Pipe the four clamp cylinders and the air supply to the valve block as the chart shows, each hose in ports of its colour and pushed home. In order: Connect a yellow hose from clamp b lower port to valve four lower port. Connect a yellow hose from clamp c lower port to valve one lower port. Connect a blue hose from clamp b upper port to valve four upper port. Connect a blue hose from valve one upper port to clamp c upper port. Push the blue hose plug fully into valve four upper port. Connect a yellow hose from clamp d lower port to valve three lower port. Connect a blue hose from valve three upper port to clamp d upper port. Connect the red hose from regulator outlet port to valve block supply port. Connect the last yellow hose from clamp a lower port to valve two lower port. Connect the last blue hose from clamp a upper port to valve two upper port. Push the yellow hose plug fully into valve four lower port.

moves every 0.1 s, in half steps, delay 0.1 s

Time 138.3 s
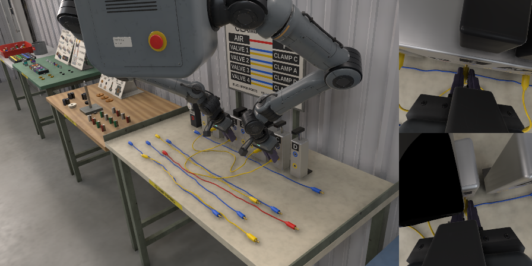C526 R556679549538588528559499420013e594577493 L520679598539588528559500419013e424583580

R533494523 L529488524
R528494520 L524488520
R518496512 L516492513
R507498507 L507496507
R506498505 L506498505e492496503
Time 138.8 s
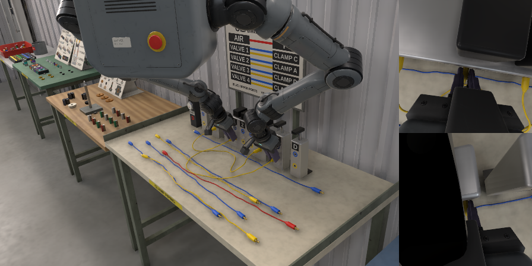C526 R557680549537589527560500420013e594576492 L521679599538589527559500419013e426583580

hold
hold
hold
R506496505502502499514 L506496505501498497515
R506496505502502499512 L506496505501498497512
hold
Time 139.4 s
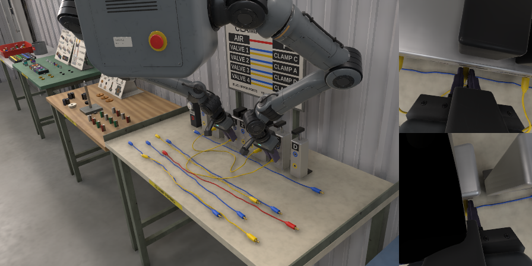C526 R557680549538588528559500419013e594577493 L521679599539588528559499419013e425583580

hold
L506496505502500499500
hold
R499494498502502499500 L499494498499496498500
R494486492502506499500 L488484494499490498500
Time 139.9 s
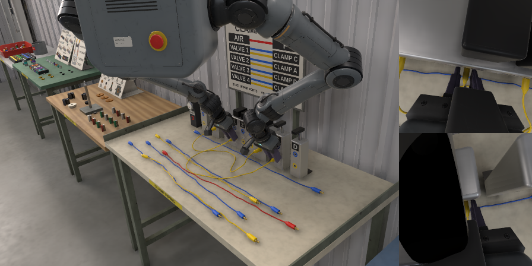C526 R558679550539588528559500419025e594577493 L521679599539588528559500420025e425583580

R490478478501514502500 L470474499501482497500
R487472463501522502500 L454470507501474497500
R496472452503528501500e488524426 L444472521501468497500
R510474447504530499500e492514418 L442476535499464496500
R521480442503530501513e499500428 L441484545499464496507
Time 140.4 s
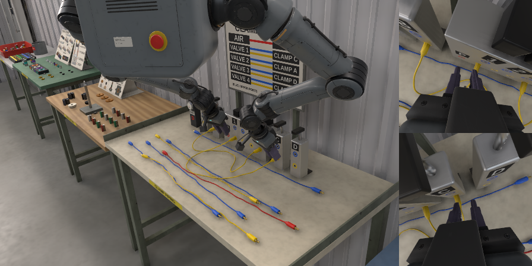C526 R556672541543588522542502409025e592581481 L511672602534587537576498435025e414584581

R528484442503528501500e503490437 L444488553502464496500
R533490446503528498500e506484445 L448492558502464496500
R536496443503530498500e506482449 L448498558502464496500
R537502445503530501500e504482453 L449500560502466496500
R541504450503528501500e503484454 L451504563503466498500
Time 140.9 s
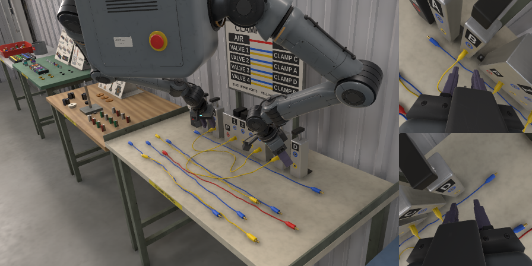C526 R564669525548587511516504401038e592578463 L496669617523585548593495465032e404584580

R542508452503528498500e500484454 L455508562503464498500
R545512452503528498500e494488453 L456512559502464496500
R543518453503528501500e488494455 L456516559502466496500
R543522461504530499500e483498461 L458520563503466498500
R539526466503530498500e477508467 L466524557503464498500
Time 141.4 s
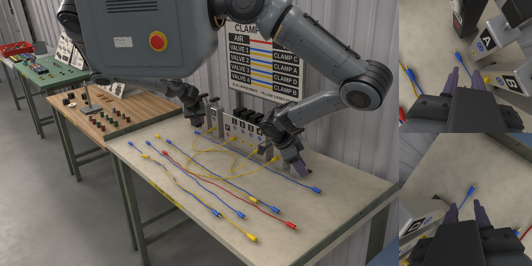C526 R576673512550587501488508401038e591575450 L483673634508583555600492497032e402585579

R532532473503528498500e469518473 L471532546503464498500
R525532483503526498500e465526478 L479532534503466498500
R515528490502524499500e465530488 L488528521504470499500
R509518496502518499500 L497520509504478499500
R504506499 L501508504502490499500
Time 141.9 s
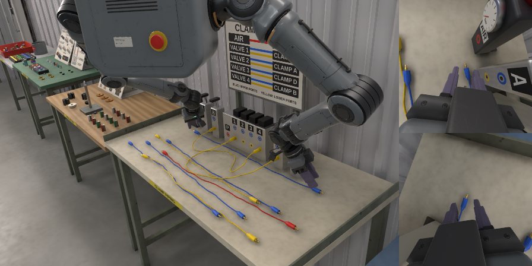C526 R583681507550586490464510407038e582580443 L477681644492582557596490528032e413588577

R501500502500502500500 L500502500
hold
hold
hold
R500500500
R501504502 L502502503
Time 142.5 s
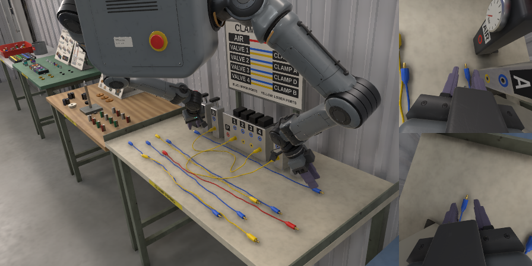C526 R584681507550586489462510408038e581582443 L477681644491582557595489530032e415589576

R513520508500494500500 L511520509
R523534513500490500500 L522536514
R518534509 L517536510
R505530504 L507528503500502500500
R496520501 L496518498
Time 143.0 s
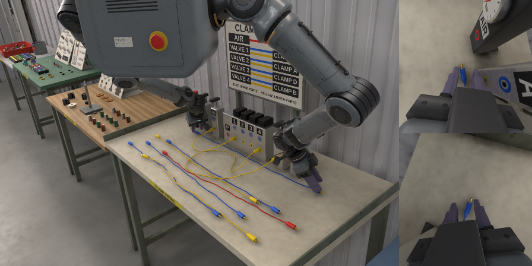C526 R587687509550586491466510406038e581583446 L481687647491582557595489530032e425589574

R497510499 L499510498
hold
R500502500
hold
R498502501500500500462 L498500501500500500468
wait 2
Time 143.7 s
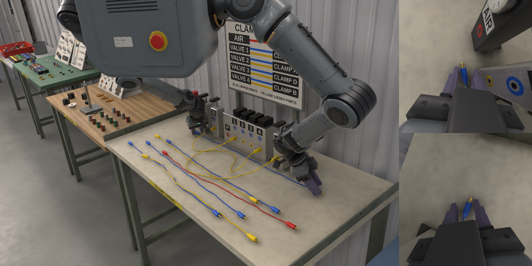C526 R587690509550586491466510406038e581584448 L480690646492582557595490529032e427589573

hold
hold
R501500502 L500500500
hold
hold
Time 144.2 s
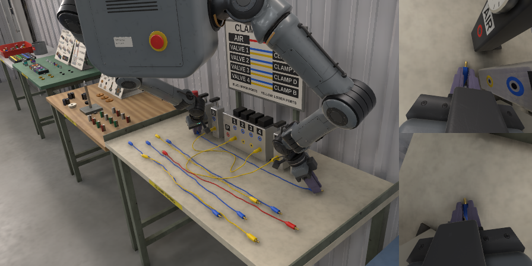C526 R587690509550586491466510406013e581584448 L480690646492582557595490529013e427589574

R500500500
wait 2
R500500500500500500515
R500500500500500500509
R495500503
R491500504500500500492
R492500503500500500475
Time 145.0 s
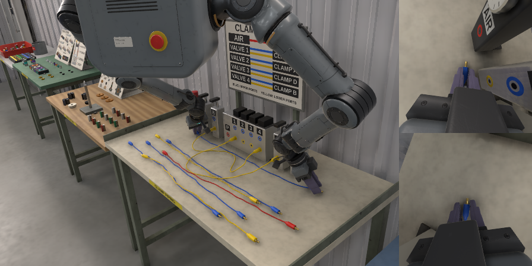C526 R587690509550586491466510407025e581585448 L480690646492582557595490529013e427589574

hold
hold
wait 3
R491484497498494501500 L496492498501506502500
R482464495498488501500 L494482495501512502500
R472448502497482499500 L492476491498522501500e440488522
